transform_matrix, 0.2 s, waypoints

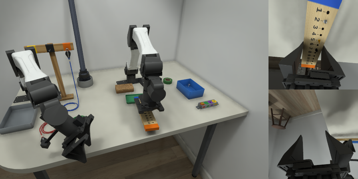R 586 -32 53, 28 62 -73, -96 25 -15, 75. L 428 256 50, 0 -3 -100, 11 99 -3, 60. Camera 983 15 536, -81 27 -53, 31 95 0
right matrix: -0.089 -0.956 0.278 0.586 -0.741 0.250 0.623 -0.032 -0.666 -0.151 -0.731 0.053; gripper: 0.075
left matrix: -0.993 0.115 -0.003 0.428 0.115 0.993 -0.027 0.256 -0.001 -0.027 -1.000 0.050; gripper: 0.060

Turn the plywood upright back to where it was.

right matrix: -0.088 -0.957 0.277 0.586 -0.741 0.249 0.623 -0.032 -0.665 -0.151 -0.731 0.053
left matrix: -0.954 -0.301 -0.005 0.430 -0.301 0.953 -0.028 0.256 0.013 -0.025 -1.000 0.047; gripper: 0.049
